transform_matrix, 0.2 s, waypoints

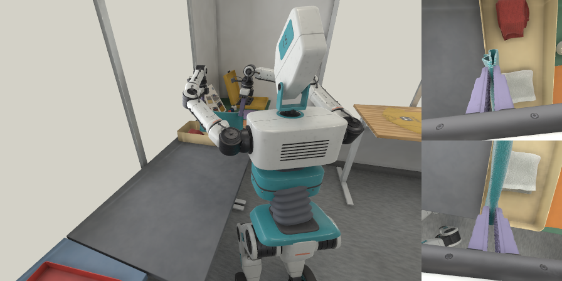R 496 93 246, 7 16 -98, 92 -40 0, 10. L 599 332 248, 6 6 -100, 92 -40 3, 8. Base. Camera -610 355 676, 88 -5 -47, -9 -99 -6
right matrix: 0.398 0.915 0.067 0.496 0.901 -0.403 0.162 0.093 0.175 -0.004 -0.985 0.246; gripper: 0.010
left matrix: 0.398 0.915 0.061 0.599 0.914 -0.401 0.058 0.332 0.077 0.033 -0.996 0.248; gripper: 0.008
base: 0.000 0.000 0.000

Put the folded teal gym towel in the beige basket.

right matrix: 0.397 0.915 0.068 0.495 0.901 -0.403 0.159 0.094 0.173 -0.002 -0.985 0.247; gripper: 0.006
left matrix: 0.400 0.915 0.058 0.599 0.914 -0.403 0.053 0.333 0.071 0.032 -0.997 0.248; gripper: 0.005
base: 0.002 0.000 -0.037
